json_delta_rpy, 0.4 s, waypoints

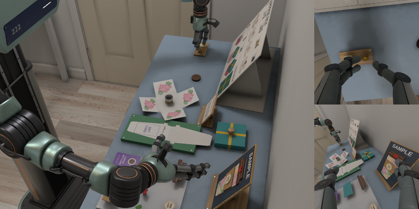R 620 -108 993, 21 88 -44, 95 -29 -13, 126, tips 0 -75 146, 12 74 147, -12 74 147. L 405 623 815, 0 0 -100, -4 -100 0, 27, tips 0 22 145, 12 -22 146, -12 -21 146. Base. Camera 873 -691 1795, -34 63 -69, 91 42 -6

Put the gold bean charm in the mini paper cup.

{"right": {"position": {"x": 1.0, "y": 0.0, "z": -0.4}, "rotation": {"roll": 0.1, "pitch": 0.0, "yaw": 0.0}}, "left": {"position": {"x": 4.3, "y": -0.5, "z": -24.1}, "rotation": {"roll": 0.1, "pitch": 0.0, "yaw": 0.0}, "grip": 0.11, "thumb": {"thumb_x": 0.0, "thumb_y": -6.8, "thumb_z": 0.0}, "index": {"index_x": 0.0, "index_y": 8.2, "index_z": 0.0}, "middle": {"middle_x": 0.0, "middle_y": 6.5, "middle_z": 0.0}}}
